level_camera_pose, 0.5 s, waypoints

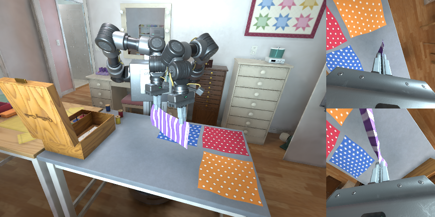R -18 332 728, 2 100 -2, -77 0 -64, 2. L 93 332 596, 11 98 -14, -77 0 -64, 2. Base. Camera 590, 1 42 91, 100 -3 0
R496583432502600498423500436002 L523583399511598486423500436002 B500500500

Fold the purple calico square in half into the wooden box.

R496583432502600498423500436000 L523583399511598486423500436000 B500500483
